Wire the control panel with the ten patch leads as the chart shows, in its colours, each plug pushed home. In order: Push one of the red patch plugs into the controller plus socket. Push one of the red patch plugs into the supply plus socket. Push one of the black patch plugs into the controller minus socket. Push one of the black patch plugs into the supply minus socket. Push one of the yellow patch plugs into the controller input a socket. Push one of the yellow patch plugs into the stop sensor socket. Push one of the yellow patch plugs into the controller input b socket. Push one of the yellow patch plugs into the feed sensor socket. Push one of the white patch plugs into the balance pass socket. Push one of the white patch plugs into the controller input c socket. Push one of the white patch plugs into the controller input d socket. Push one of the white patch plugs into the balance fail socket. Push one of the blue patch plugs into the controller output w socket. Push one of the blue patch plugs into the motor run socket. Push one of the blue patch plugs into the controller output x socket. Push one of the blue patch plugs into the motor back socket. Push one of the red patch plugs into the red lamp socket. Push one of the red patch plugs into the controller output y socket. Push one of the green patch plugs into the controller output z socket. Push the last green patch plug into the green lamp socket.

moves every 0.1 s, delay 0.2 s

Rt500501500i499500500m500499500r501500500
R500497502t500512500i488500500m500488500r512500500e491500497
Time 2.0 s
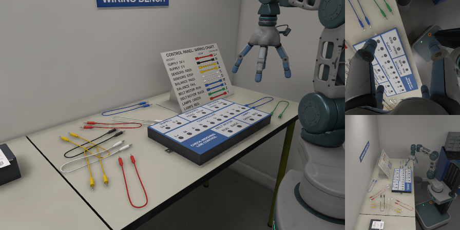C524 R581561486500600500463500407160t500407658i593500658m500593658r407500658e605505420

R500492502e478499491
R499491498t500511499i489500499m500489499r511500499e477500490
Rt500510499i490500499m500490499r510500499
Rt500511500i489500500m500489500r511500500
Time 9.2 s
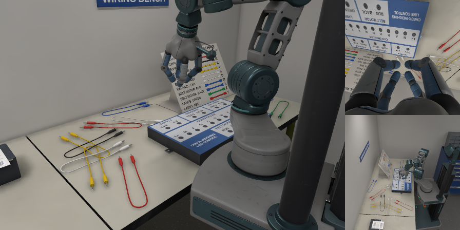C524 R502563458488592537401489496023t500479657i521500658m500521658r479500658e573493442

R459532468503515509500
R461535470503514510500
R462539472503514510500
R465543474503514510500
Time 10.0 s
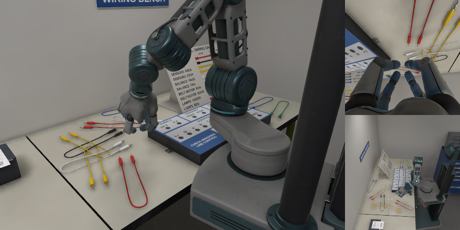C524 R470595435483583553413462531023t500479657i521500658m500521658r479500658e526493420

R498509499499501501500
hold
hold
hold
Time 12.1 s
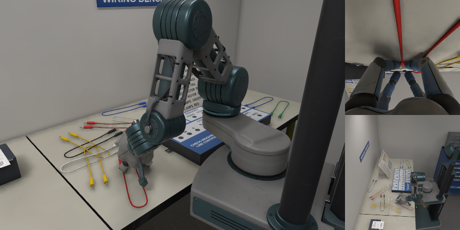C524 R467618434476564573419446521022t500480657i520500657m500521658r479500658e506512392

Rt500501500i499500500m500499500r501500500
Rt500509494i484500492m500486492r514500492
Rt500518488i471500483m500473482r527500482
Rt500522486i466500477m500469477r531500477
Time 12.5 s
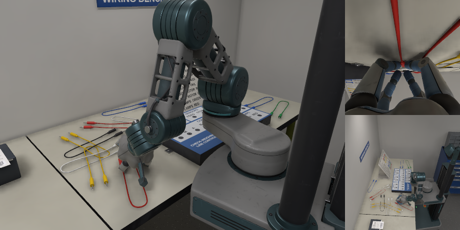C524 R467618434475564573419445521016t500482658i520500657m500517657r483500657e506512392

Rt500514492i477500486m500481488r519500488
Rt500509496i484500492m500490495r510500495
Ri485500492
R500497500
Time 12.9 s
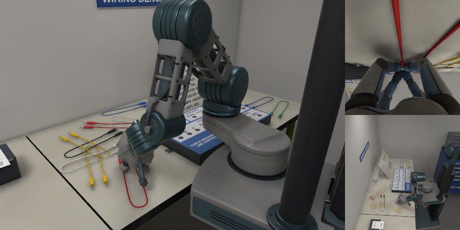C524 R467618434476564572419446521004t500486655i514500655m500509653r491500653e506512392

R500494500
R500489500
R500486500
R500484500
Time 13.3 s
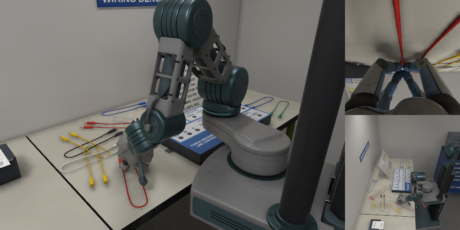C524 R467616434476565572419446521004t500486655i514500655m500510653r490500653e507510393

R500484500
R500490500
R500496501
hold
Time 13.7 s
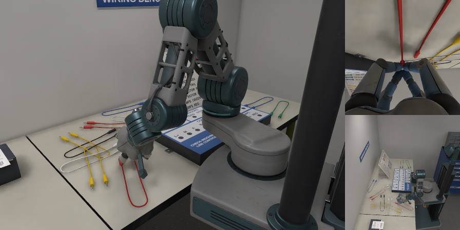C524 R467610434476565572419446521004t500486655i514500655m500510653r490500653e509506397

hold
R504491503495500499500
R509482506488500497500
R515478511480500495500t500510495i483500490m500487492r513500492
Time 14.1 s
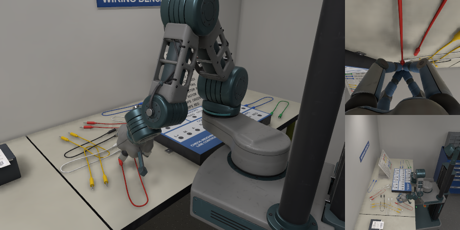C524 R468608434476567571418447522004t500486655i514500655m500510653r490500653e511504399

R519479514474501493500t500513493i479500487m500483489r517500489
R521481516471502492500t500515491i475500484m500480486r521500486
R522483517470502492500t500518489i471500480m500476483r524500483
R522486517470501492500t500520486i468500476m500473479r527500479
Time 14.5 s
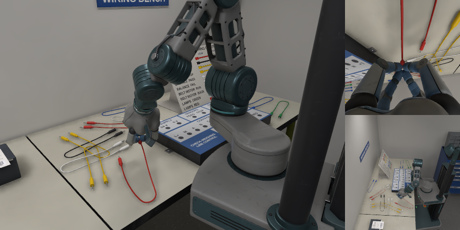C524 R476600439484589543415466539003t500487655i514500655m500509653r491500653e532492426

R522488517470501492500t500522485i465500473m500470476r530500476
R522490518469501492500t500522485
R522493518469502492500r529500476
R523496519469502491500
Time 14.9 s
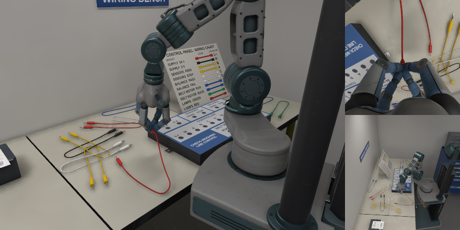C524 R486595445496600501413496549002t500487655i514500655m500508653r492500653e549491436

R523498519469501491500
R523501520469501491500
R524504519469501490500
R523508518469501490500
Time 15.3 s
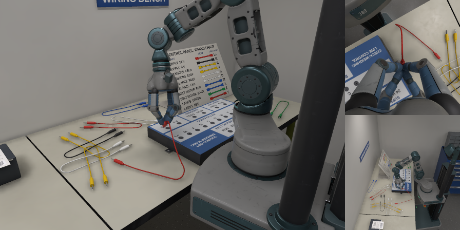C524 R496593451508591458416528546002t500487655i514500655m500508653r492500653e542495451

R521511516470501490500
R518514513475501491500
R512515509482501493500
R506514503490500496500
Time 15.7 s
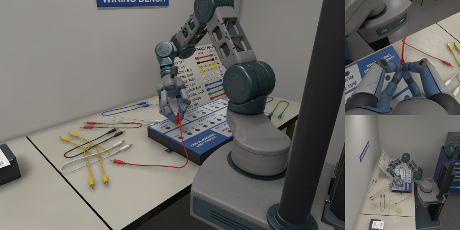C524 R505596457517565426422555530002t500487655i514500655m500508653r492500653e530510477

R502513500
R501509499t500520487i468500476m500473479r527500479
Rt500515491i474500483m500480486r520500486
R499501500t500510495i482500489m500488492r512500492
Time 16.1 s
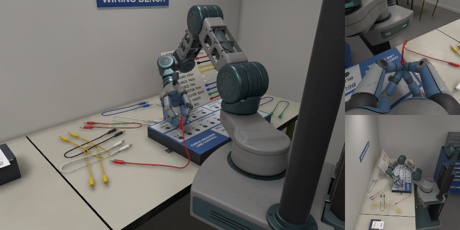C524 R507601458519557420424560524002t500487655i514500655m500508653r492500653e527518483

Rt500508496i485500491m500490494r510500494
hold
hold
hold
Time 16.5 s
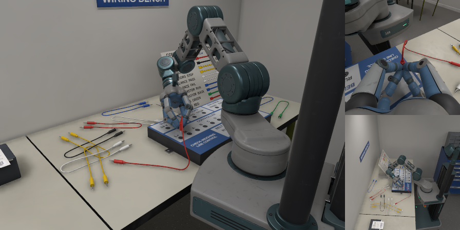C524 R507602458519557420424560525004t500487655i514500655m500509653r490500653e527518483

hold
R500504500
R501509499
R501510499500500501500
R500508500
hold
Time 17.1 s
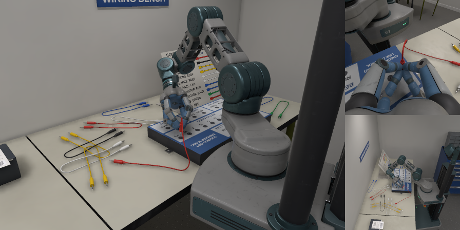C524 R507604458519557420424560524004t500487655i514500655m500509653r490500653e528519484

Rt500510495i483500490m500487492r513500492
Rt500512493i479500487m500483489r517500489
Rt500515491i475500484m500480486r520500486
Rt500519488i470500478m500475481r525500481
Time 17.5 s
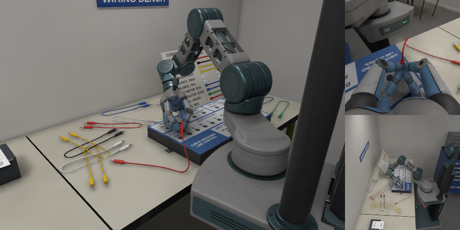C524 R507605458519557420423559524004t500487655i514500655m500509653r491500653e528520484

R500498500t500521485i467500474m500472477r528500477
R500495500t500523485i465500473m500470476r530500476
R501496498500500500500t500520486i467500475m500473479r527500479
R501499497t500515491i474500483m500480486r520500486
R500502498t500510494i482500489m500488492r512500492
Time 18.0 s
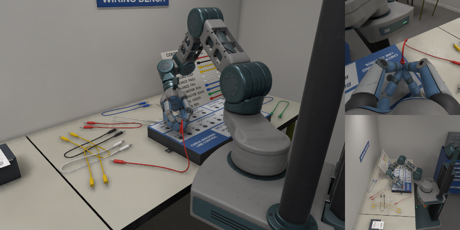C524 R507604458519558420423559525002t500487655i514500655m500508653r491500653e528518483

R500503499t500508495i485500491m500490494r510500494
R500503500
Rt500508496
R500500500
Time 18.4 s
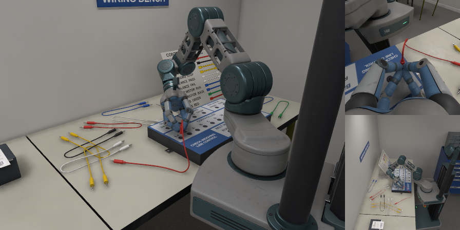C524 R507605457519557420423559524004t500486655i514500655m500509653r491500653e528519483

hold
hold
R500501500
hold
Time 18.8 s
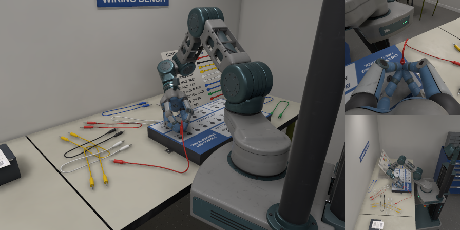C524 R507605457519557420423559524004t500486655i514500655m500509653r490500653e528519483

R500501500
hold
hold
hold
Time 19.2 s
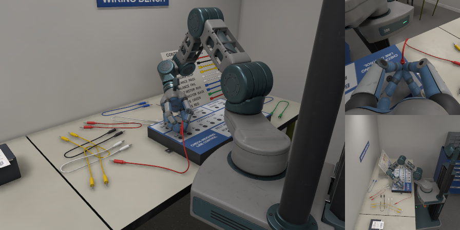C524 R507606457519557420423559524004t500486655i514500655m500509653r490500653e528519483

hold
hold
R500501500
hold
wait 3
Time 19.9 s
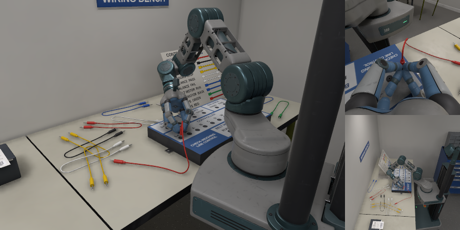C524 R507606457519557420423559524004t500487655i514500655m500509653r490500653e528519483

R499502503501499501500
R498503505503499502500
R498504504505499502500
R500505502505500502500t500511494i481500489m500485491r515500491
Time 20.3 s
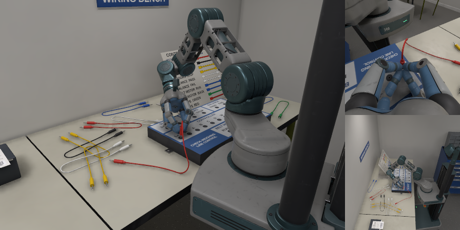C524 R507606458519559421422558525004t500487655i514500655m500509653r490500653e528519483

R500505500505500502500t500514492i477500485m500482488r519500488
R500504500505500501500t500513492i478500486m500483489r517500489
Rt500509495i485500491m500490494r510500494
Rt500511494i481500488m500486491r514500491
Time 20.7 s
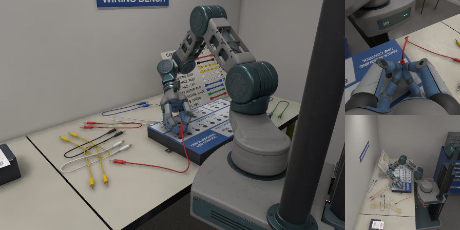C524 R507608458518565426421554528004t500486655i514500655m500509653r491500653e530517480

Rt500514492i477500485m500482488r518500488
Rt500517490i473500482m500478485r522500485
Rt500520487i468500477m500474480r527500480
Rt500522485i466500474m500471477r529500477
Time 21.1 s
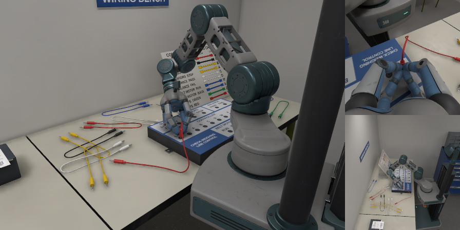C524 R507608458518565426421554528003t500486655i514500655m500509653r491500653e530517480

R500500500t500521486m500472478r528500478
Rt500515491i474500483m500480486r520500486
Rt500501498i493500495m500499498r501500498
R500497500t500491502i508500502m500513504r487500504
R500494499503500501500t500490503i510500503m500514505r486500505
R501489496515500504500t500489503i512500503m500512504r488500504e516467466
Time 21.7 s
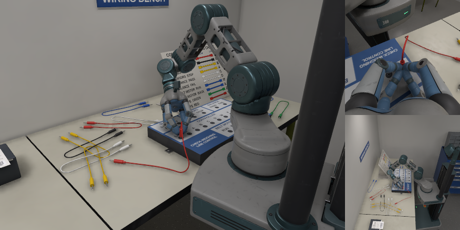C524 R507608458518565426421554529008t500485655i514500655m500512653r488500654e531516480

R502486492528500507500t500495502e532449438
R503486489535500508500t500499500i502500500
R503488489537500509500t500504500i496500500m500498500r502500500
R502491489537500509500t500506498i491500497m500492497r508500497
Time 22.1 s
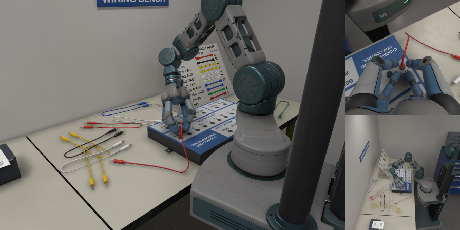C524 R507604456511587453417534544029t500475658i525500658m500523657r477500657e542499458

R502492490536500508500t500504500i497500500m500497500r504500500
R502495495524500505500t500505500i496500500m500496500r504500500
R501498499510500502500i498500501r502500501
Rt500505501i496500501m500497501r504500501
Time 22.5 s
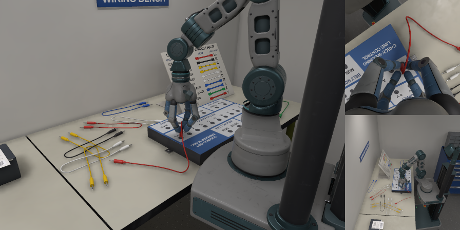C524 R508601454500600498415501553019t500481657i520500657m500519657r482500657e561491436

Rt500505500i496500500m500496500r504500500
R499500499t500505500i495500500m500496500r505500500
Rt500506500i495500500m500495500r505500500
Rt500505500i495500500m500495500r505500500
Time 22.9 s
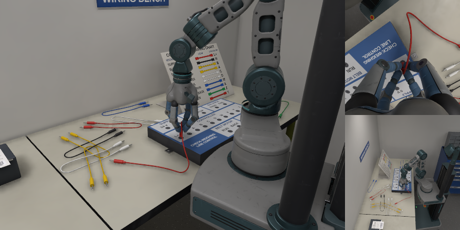C524 R508601454500600500415500553009t500487658i515500657m500515657r486500657e561490436

Rt500500499i499500500m500501500r503500500
R500500500t500506496i492500495m500492495r508500495
hold
R500502500t500507497i491500495m500491496r509500495
R500505500t500506498
